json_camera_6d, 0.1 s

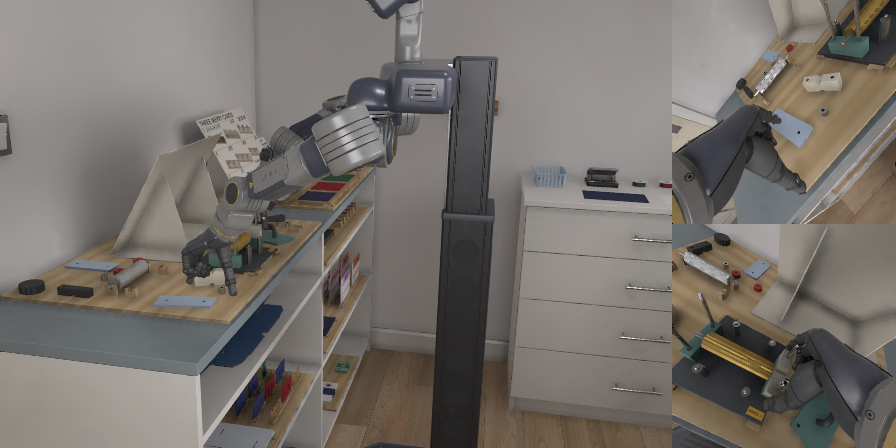R -232 3 1777, 4 100 0, -98 4 20, 58, tips 15 -3 124, 15 96 125, 6 44 74, -10 41 65, -22 40 59. L -256 124 1408, -1 96 27, 85 15 -51, 70, tips 15 11 123, 15 -105 124, 6 -43 78, -10 -40 71, -22 -39 64. Base. Camera 569, 1 -96 -27
{"right": {"position": [-0.232, 0.003, 1.777], "rotation": [-0.205, 0.004, -0.979, -0.978, 0.039, 0.205], "gripper": 0.058, "thumb": [0.015, -0.003, 0.124], "index": [0.015, 0.096, 0.125], "middle": [0.006, 0.044, 0.074], "ring": [-0.010, 0.041, 0.065], "little": [-0.022, 0.040, 0.059]}, "left": {"position": [-0.256, 0.124, 1.408], "rotation": [0.529, -0.227, 0.818, 0.849, 0.154, -0.506], "gripper": 0.070, "thumb": [0.015, 0.011, 0.123], "index": [0.015, -0.105, 0.124], "middle": [0.006, -0.043, 0.078], "ring": [-0.010, -0.040, 0.071], "little": [-0.022, -0.039, 0.064]}, "base": [0.000, 0.000, 0.000]}

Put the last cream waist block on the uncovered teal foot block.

{"right": {"position": [-0.232, 0.003, 1.777], "rotation": [-0.205, 0.004, -0.979, -0.978, 0.039, 0.205], "gripper": 0.058, "thumb": [0.015, -0.003, 0.124], "index": [0.015, 0.096, 0.125], "middle": [0.006, 0.044, 0.074], "ring": [-0.010, 0.040, 0.065], "little": [-0.021, 0.039, 0.059]}, "left": {"position": [-0.256, 0.123, 1.409], "rotation": [0.525, -0.228, 0.820, 0.851, 0.153, -0.502], "gripper": 0.071, "thumb": [0.015, 0.012, 0.123], "index": [0.015, -0.105, 0.124], "middle": [0.006, -0.044, 0.075], "ring": [-0.010, -0.040, 0.066], "little": [-0.021, -0.039, 0.060]}, "base": [0.000, 0.000, 0.000]}
